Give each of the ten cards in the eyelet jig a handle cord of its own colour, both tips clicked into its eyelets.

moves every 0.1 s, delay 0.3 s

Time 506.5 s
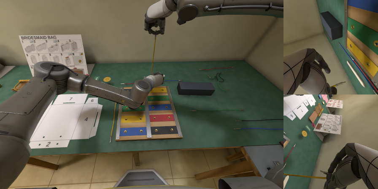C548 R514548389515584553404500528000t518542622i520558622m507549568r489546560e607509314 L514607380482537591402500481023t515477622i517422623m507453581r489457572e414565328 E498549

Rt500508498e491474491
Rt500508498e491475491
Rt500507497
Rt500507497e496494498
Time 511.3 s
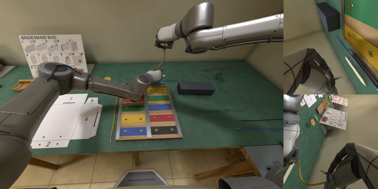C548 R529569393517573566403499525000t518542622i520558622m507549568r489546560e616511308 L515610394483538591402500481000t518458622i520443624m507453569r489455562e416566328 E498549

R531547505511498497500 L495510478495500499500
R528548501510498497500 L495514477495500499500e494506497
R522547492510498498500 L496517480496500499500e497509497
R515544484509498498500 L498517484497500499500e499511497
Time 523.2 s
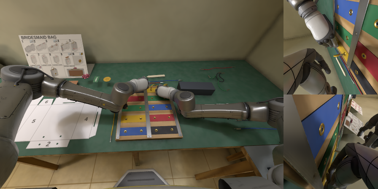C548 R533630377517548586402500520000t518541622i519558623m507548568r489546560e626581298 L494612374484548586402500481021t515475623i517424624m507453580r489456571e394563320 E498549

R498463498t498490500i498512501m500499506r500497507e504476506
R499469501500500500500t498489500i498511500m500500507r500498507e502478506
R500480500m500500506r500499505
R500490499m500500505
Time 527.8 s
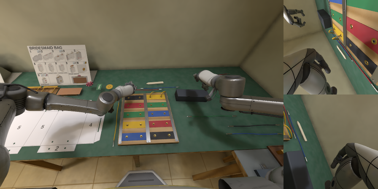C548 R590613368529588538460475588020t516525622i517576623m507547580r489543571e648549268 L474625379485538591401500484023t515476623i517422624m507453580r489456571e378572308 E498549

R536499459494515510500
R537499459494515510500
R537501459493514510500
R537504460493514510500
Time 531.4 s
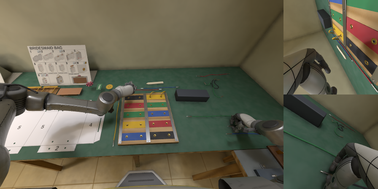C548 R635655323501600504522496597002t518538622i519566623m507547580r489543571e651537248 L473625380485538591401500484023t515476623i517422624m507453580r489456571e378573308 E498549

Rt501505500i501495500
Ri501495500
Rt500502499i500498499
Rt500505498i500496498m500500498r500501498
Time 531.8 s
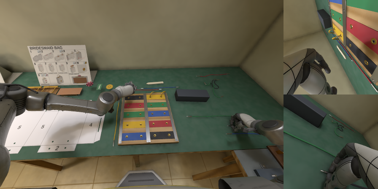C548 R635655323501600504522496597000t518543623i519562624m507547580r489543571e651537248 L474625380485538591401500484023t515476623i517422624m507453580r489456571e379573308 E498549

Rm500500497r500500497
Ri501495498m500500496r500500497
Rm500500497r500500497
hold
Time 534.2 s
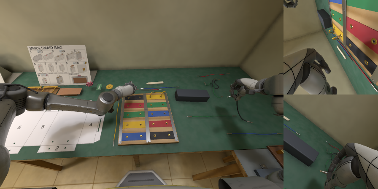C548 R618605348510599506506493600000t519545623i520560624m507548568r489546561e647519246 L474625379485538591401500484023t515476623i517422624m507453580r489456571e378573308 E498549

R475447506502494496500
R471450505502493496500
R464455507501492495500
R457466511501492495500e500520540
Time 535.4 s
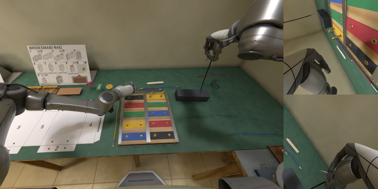C548 R571565367525595517472490596000t519545623i520560624m507548568r489546561e638536289 L474625379485538591401500484023t515476623i517422624m507453580r489456571e378572308 E498549

R442499511502491495500
R442499510501491495500
R443500510501491495500
R443500509502491495500
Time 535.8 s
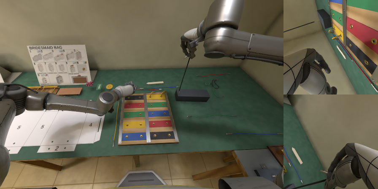C548 R550566372530593522462491592000t519545623i520560624m507548568r489546561e627539306 L474625379485538591401500484023t515476623i517422624m507453580r489456571e379573308 E498549

R443500509502492495500
R443499510502491495500
R443499510502491496500e451495522
R445500510502491496500
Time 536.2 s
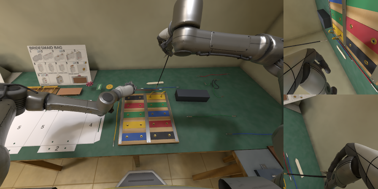C548 R527566377534590527450493586000t519545623i520560624m507548568r489546561e607540322 L474625379485538591401500484023t515476623i517422624m507453580r489456571e379573308 E498549

R447499509502492496500
R452499508502492496500
R456499507502493497500
R463499507501494497500
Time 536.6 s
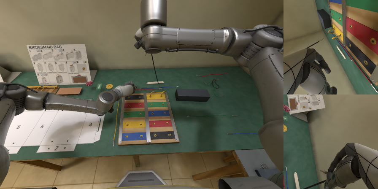C548 R503565382537587533439496579000t519545623i520560624m507548568r489546561e586537332 L474624379485538591401500484023t515476623i517422624m507453580r489456571e379572308 E498549

R468499506501494498500
R473500505501495498500
R478499504502496499500
R483499503501497499500
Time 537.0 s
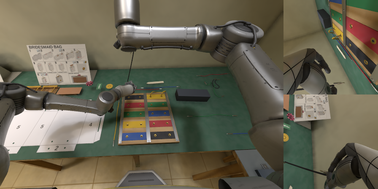C548 R484565386539584538432499573000t519545623i520560624m507548568r489546561e568536336 L474624379485538591401500484023t515476623i517422624m507453580r489456571e379572308 E498549

R489499502e489496500
R495499500501499500500e496497500
Re499500500
hold
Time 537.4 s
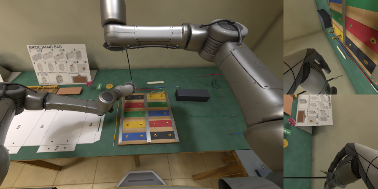C548 R473565388539582541427501569000t519545623i520560624m507548568r489546561e558535337 L474624379485538591401500484023t515476623i517422624m507453580r489456571e379572308 E498549

hold
hold
R501499499
hold
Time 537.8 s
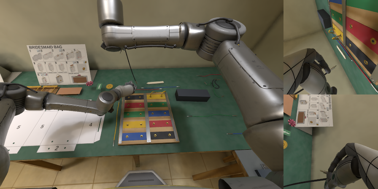C548 R472565389539582542427500568000t519545623i520560624m507548568r489546561e558534337 L474624379485538591401500484023t515476623i517422624m507453580r489456571e379572308 E498549

R502500499
hold
hold
hold
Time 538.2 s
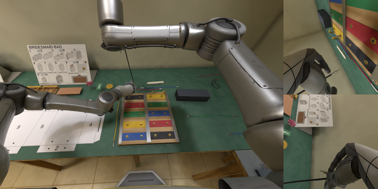C548 R472565389539582542427500568000t519545623i520560624m507548568r489546561e558534337 L474624379485538591401500484023t515476623i517422624m507453580r489456571e379572308 E498549

hold
hold
hold
hold
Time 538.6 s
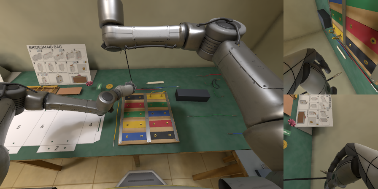C548 R472565389539582542427500568000t519545623i520560624m507548568r489546561e558535337 L474624379485538591401500484023t515476623i517422624m507453580r489456571e379572308 E498549

hold
hold
hold
hold
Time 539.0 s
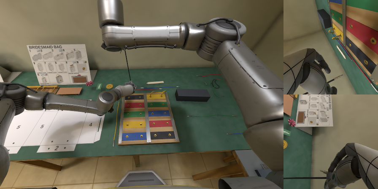C548 R472565389539582542427500568000t519545623i520560624m507548568r489546561e558535337 L474624379485538591401500484023t515476623i517422624m507453580r489456571e379572308 E498549

hold
hold
hold
hold
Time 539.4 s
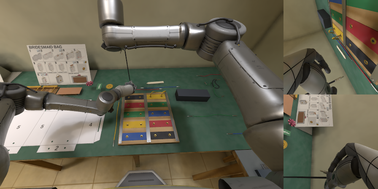C548 R472565389539582542427500568000t519545623i520560624m507548568r489546561e558535337 L474624379485538591401500484023t515476623i517422624m507453580r489456571e379572308 E498549

hold
hold
Rt503510495i501491495
Rt503510495
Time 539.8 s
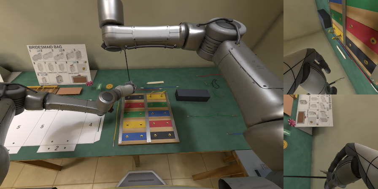C548 R472565389539582542427500568000t519545623i520560624m507548568r489546561e558535337 L474624379485538591401500484023t515476623i517422624m507453580r489456571e379572308 E498549

Rt503510495
Rt503510496
Rt503510496
Rt503510496
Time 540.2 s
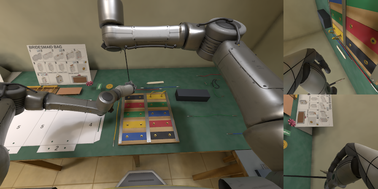C548 R472565389539582542427500568000t519545623i520560624m507548568r489546561e558535337 L474624379485538591401500484023t515476623i517422624m507453580r489456571e379572308 E498549

Rt503510495
Rt503510495 Lt501498500i500501500
Rt503510495 L502502506t501494500i500505500
Rt503511495 L504507515500500499500i500505500
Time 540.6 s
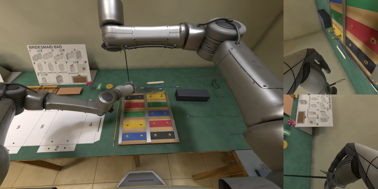C548 R472565389539582542427500568000t519545623i519560624m507548568r489546561e558535337 L474624379485538591401500484023t515476623i517422624m507453580r489456571e379572308 E498549

Rt503511496i501491496 L504508522t501494500i501505500
R502499499t503510496 L502507524t501494500i501505500
Rt504510495 L500503521t501494500i501505500e508502504
Rt504510495 L500501516t501494500i500505500e507500504
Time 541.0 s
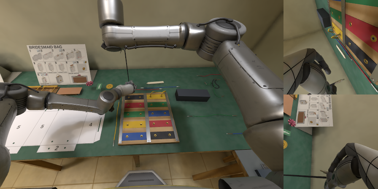C548 R472565389539582542427500568000t519545623i519560624m507548568r489546561e558535337 L475626383485538591401501484015t516471623i517427624m507453580r489456571e381574309 E498549

Rt504510495 L500499510t501494500i500505500e505500503
Rt504510495 L500500505t501494500i500505500
Lt501494500i501505500m499500501
Lt501494500i501506500
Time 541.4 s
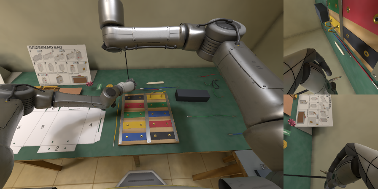C548 R472566389539582542427500568000t519545623i519560624m507548568r489546561e558535337 L475629391485538591401501484006t517464623i518432624m507453580r489456571e383575310 E498549

Lt501495500i501506500
Lt500498499i500501499
Lt501495498i501505498m500500499
Lt501491496i501508496m500500497r500500497
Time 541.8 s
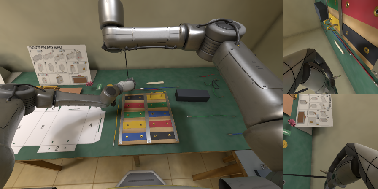C548 R472566389539582542427500568000t519545623i519560624m507548568r489546561e558535337 L474629393485538591401501484000t518457623i519438625m506453580r489456571e384575310 E498549

Lt501489496i501511495
Lt501490496i501509495m500500497r500500497
Lt501491496m500500497r500500497
Lt501491496m500500497r500500497
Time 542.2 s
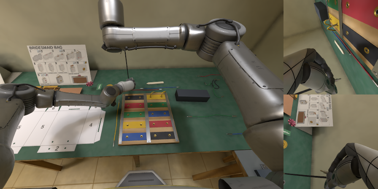C548 R472566389539582542427500568000t519545623i519560624m507548568r489546561e558535337 L474629393485538591401501484000t519453622i520441623m506453579r489456570e384575310 E498549

Lt500495498i501505498m500500497r500500497
Lt500499499i500501499m500500497r500499497
Lm500500497
Lt500499499r500499499
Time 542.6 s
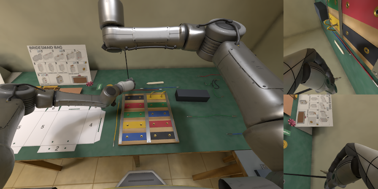C548 R472566389539582542427500568000t519545623i519560624m507548568r489546561e558535337 L474629393485538591401501484000t519453622i519442623m507453575r489456566e384575310 E498549

L502498499m500499500r500500501
Lm500500501
L502498499m500500502
Lr500500501
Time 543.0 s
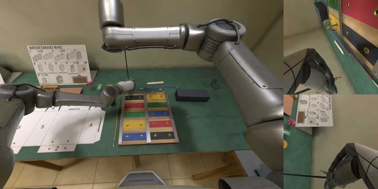C548 R472566389539582542427500568000t519545623i519560624m507548568r489546561e558535337 L474629393485538591401501484000t519454622i519441623m507453571r489455563e384575310 E498549

hold
hold
Lt500499500i500501500r500500501
Lt499508501i500494501m500500502r500501502
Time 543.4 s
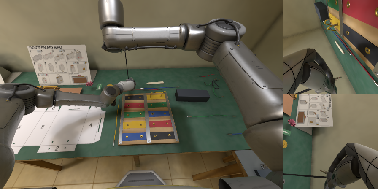C548 R472566389539582542427500568000t519545623i519560624m507548568r489546561e558535337 L475629393485538591401501484000t519454622i519441623m507453573r489455564e384575310 E498549

Lt497518501i498485501m500500506r500501505
Lt496522500i497482500r500501505
Li498486500m500501504r500500504
Li499494500m500500502
hold
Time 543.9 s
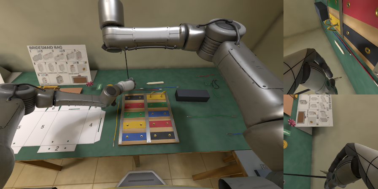C548 R472566389539582542427500568000t519545623i519560624m507548568r489546561e558535337 L475629393485538591401501484002t518461622i519434624m507453576r489456567e384575310 E498549

hold
hold
Lt500499500i500501499
L501499497
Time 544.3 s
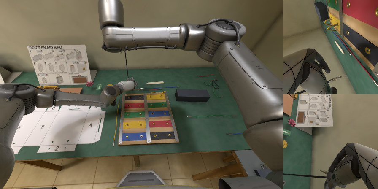C548 R472566389539582542427500568000t519545623i519560624m507548568r489546561e558535337 L475629393485538591401501484024t515477622i517421624m507453580r489456571e384575310 E498549

L501498493
L501496488
L500495485
L500495484
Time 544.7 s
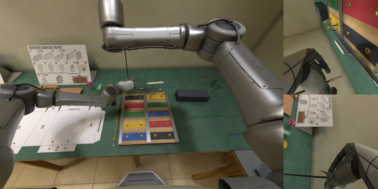C548 R472566389539582542427500568000t519545623i519560624m507548568r489546561e558535337 L475629393485538591401501484023t515477622i517422623m507453580r489456571e384575310 E498549

L500495483
L501495483e496495499
L501495484500500501500
L501495487
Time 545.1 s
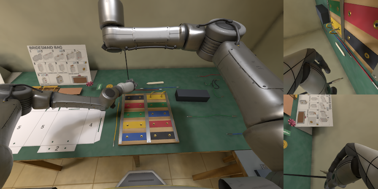C548 R472566389539582542427500568000t519545623i519560624m507548568r489546561e558535337 L474627387485538591401501484023t515476622i517422623m507453580r489456571e382575309 E498549

L501496489
L501497491
hold
L501499498
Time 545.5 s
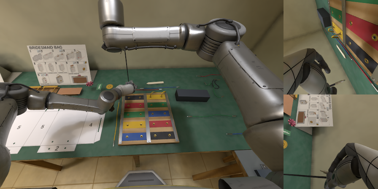C548 R472566389539582542427500568000t519545623i519560624m507548568r489546561e558535337 L474625381485538591401501484023t515476622i517422623m507453580r489456571e380573308 E498549

hold
hold
hold
hold
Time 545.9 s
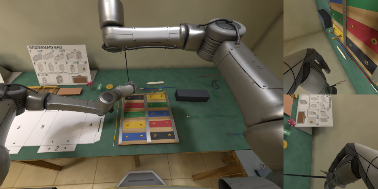C548 R472566389539582542427500568000t519545623i519560624m507548568r489546561e558535337 L474625379485538591401501484023t515476622i517422623m507453580r489456571e379573308 E498549

hold
hold
hold
hold
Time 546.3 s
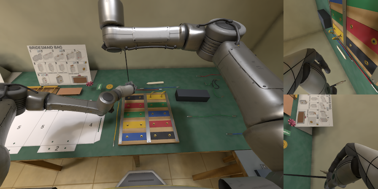C548 R472566389539582542427500568000t519545623i519560624m507548568r489546561e558535337 L474625379485538591401501484023t515476622i517422623m507453580r489456571e379573308 E498549

L502503508t500498500i500502500
L504507517501500501500t501495500i501504500
L504508522i501504500
L502506523t501496500i501504500
L500503520t501496500i500504500e508502505
L499501515t501496500i500504500e505499504
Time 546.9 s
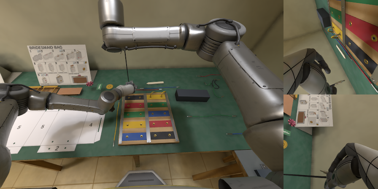C548 R472566389539582542427500568000t519545623i519560624m507548568r489546561e558535337 L475627384485537592401500484018t516473622i518425623m507453580r489456571e382575309 E498549

L499499508t501496500i500504500
L500499504t500496500i500504500
Lt501496500i501504500
Lt501496500i501504500
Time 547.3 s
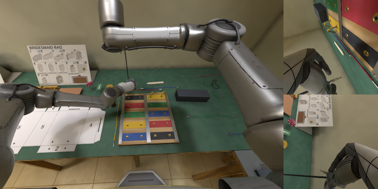C548 R472566389539582542427500568000t519545623i519560624m507548568r489546561e558535337 L475629392485537592401500484011t517469622i518429623m507453580r489456571e384575311 E498549

Lt501496500i501504500
Lt501496500i500504500
Lt501496500i500504500
Lt501496500i500504500
